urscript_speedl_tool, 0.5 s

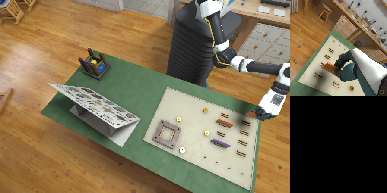R 524 660 244, 0 100 0, -46 0 -89, 0, tips 15 39 124, 24 54 125, 7 55 125, -10 43 55, -22 42 51. Base. Camera 823, -3 88 47, 100 4 0

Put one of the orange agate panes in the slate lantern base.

speedl(in_tool([0.000, 0.001, 0.000, 0.00, 0.00, 0.00]), a=5)
rq_move(255)
set_thumb([0.000, 0.000, 0.000])
set_index([0.000, 0.000, 0.000])
set_middle([0.000, 0.000, 0.000])
set_ring([0.000, 0.000, 0.000])
set_little([0.000, 0.000, 0.000])
set_base([-0.009, -0.007, -0.345])
